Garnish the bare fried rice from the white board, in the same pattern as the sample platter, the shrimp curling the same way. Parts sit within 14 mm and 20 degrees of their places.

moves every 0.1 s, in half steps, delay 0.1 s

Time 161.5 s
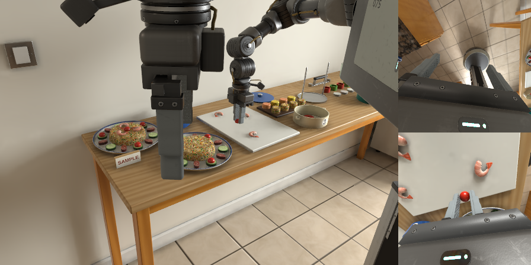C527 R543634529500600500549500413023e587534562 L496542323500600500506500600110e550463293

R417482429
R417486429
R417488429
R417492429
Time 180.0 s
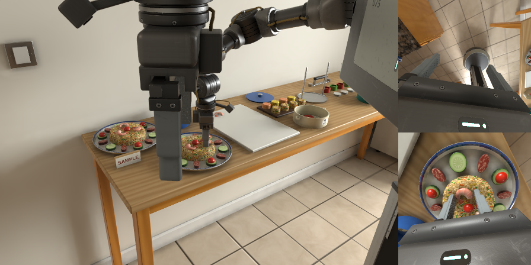C527 R510639495501600501503501400044e548543534 L496542323500600500506500600110e550463293

R500480500498498502500
R502470504498492502500
R504464512500484500500
R507464532500474500500e513466526
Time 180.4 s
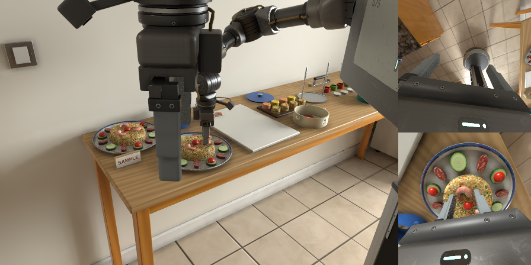C527 R510636496500600500505500400044e549541535 L496543322500600500506500600110e550463293

R512472552500468500503
R515482567500464500500
R515490569500462500500
R517494571500462500500
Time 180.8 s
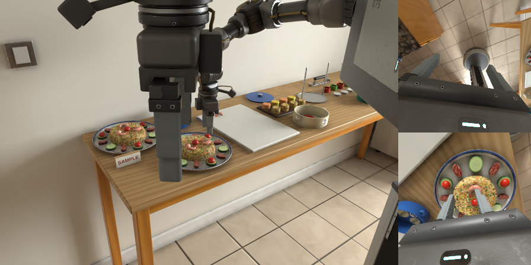C527 R513630505500600500526500404047e553535542 L496543322500600500506500600110e550464293

R517496569500462500500
R517498569500462500500
R515500569500462500500
R515502569500462500500
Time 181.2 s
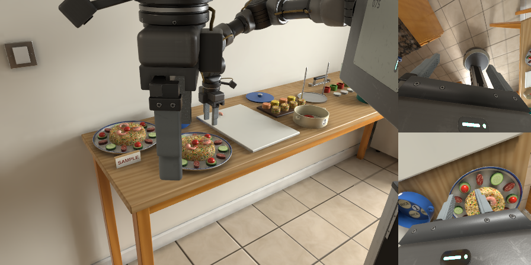C527 R516629520500600500552500415047e562532549 L496542323500600500506500600110e550464293

R517504569500462500500e533488523
R517506571502462500500e533488521
R517506571502462500500e531488519
R515506569500462500500e529492517
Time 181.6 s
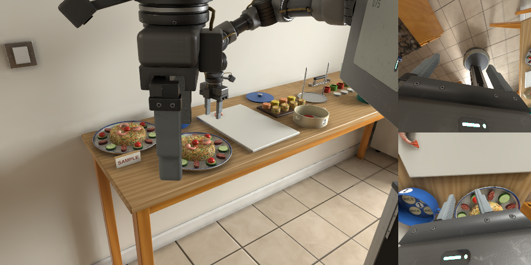C527 R519630534500600500573500432047e569530554 L496542323500600500506500600110e550463293

R515506569500462500500e529490515
R517508569500462502500
R517510569500462502500
R517512569500462500500
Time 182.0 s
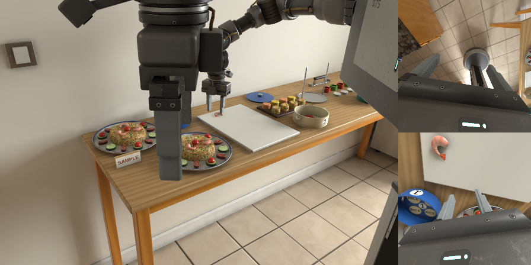C527 R523631549500600499589500454047e574529557 L496542323500600500506500600110e550463293

R515512567502462500500
R515514565502462500500
R515514563500462500500
R514514555500462500500
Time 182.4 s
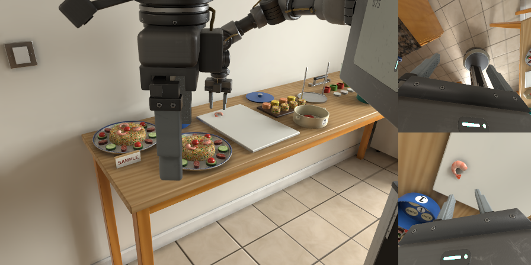C527 R526634563500600500598500480047e577529558 L496542323500600500506500600110e550463293

R510512544502464502500
R505512528502470502500
R503510516500478500500
R502506506500488500500
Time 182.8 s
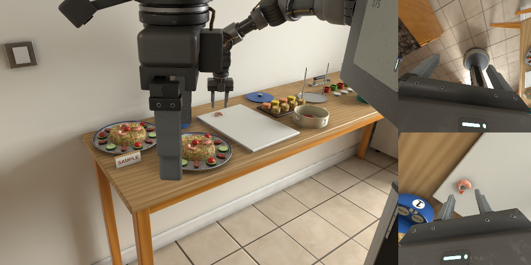C527 R528637572499600500600501505047e577530558 L496542323500600500506500600110e550463293

hold
hold
hold
R498518502500506498500
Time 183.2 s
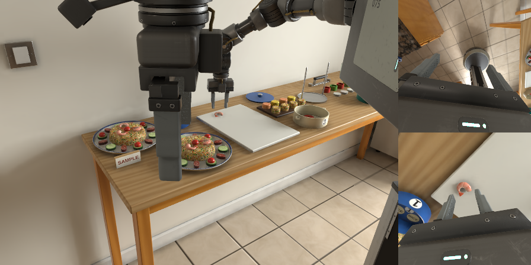C527 R529637573499600500599501510047e577531558 L496542323500600500506500600110e550463293

R496534502502512498500
R498542502
R500536502500504500497
R500524500500500500496
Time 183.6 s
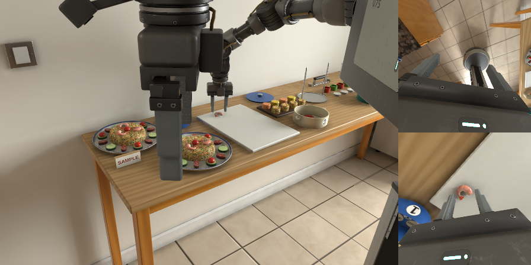C527 R528643573500600500600500505047e574535556 L496542323500600500506500600110e550463293

R500512500
hold
hold
hold
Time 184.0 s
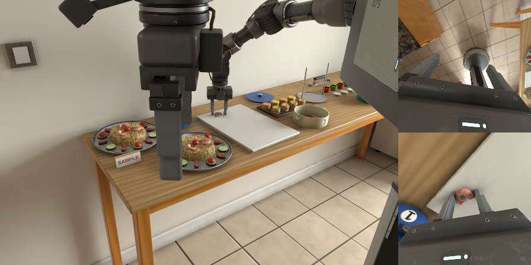C527 R528647574500600500600500505047e572537555 L496542323500600500506500600110e550463293

R500500500500500500497
hold
R500498500500500500497
hold
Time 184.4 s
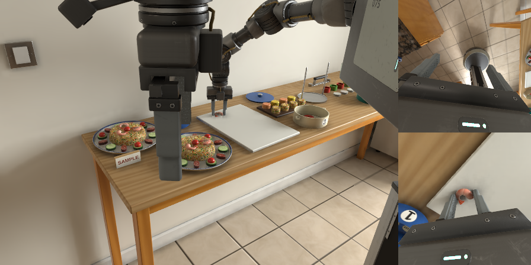C527 R528647574500600500600500505040e573537555 L496542323500600500506500600110e550463293

hold
hold
R500490498500500502497
R500476496498500502496
R498456490498496500508e510468512
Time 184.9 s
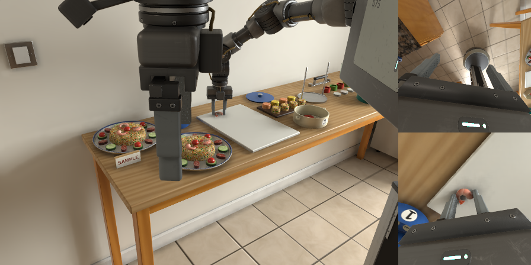C527 R528646573500600500600500505037e573537555 L496543323500600500506500600110e550463293

R493444480500492500500e508458512
R480442453500488500500
R467448425500486500500
R460460408500484498500
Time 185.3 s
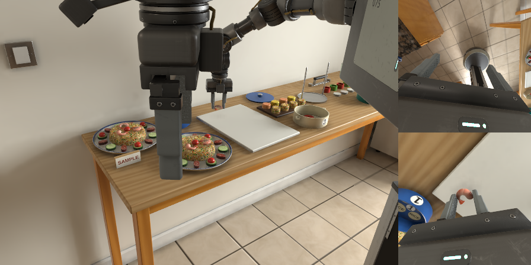C527 R526635569499600500599501510037e575529558 L496542323500600500506500600110e550463293

R458470402500482498500
R456480400500482500500
R456486400500482500500
R456492400498482500500e445492464
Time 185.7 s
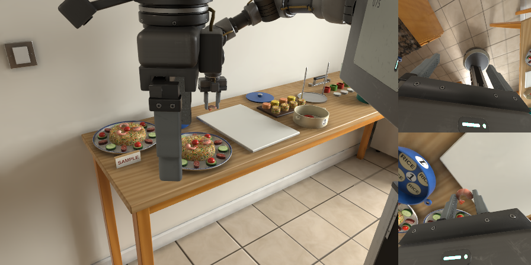C527 R517629549500600500598500522037e569526555 L496543322500600500506500600110e550463293

R456496400498484500500e438498458
R456498400500484500500e440504454
R458502398500482500500e438506448
R458506400500482500500
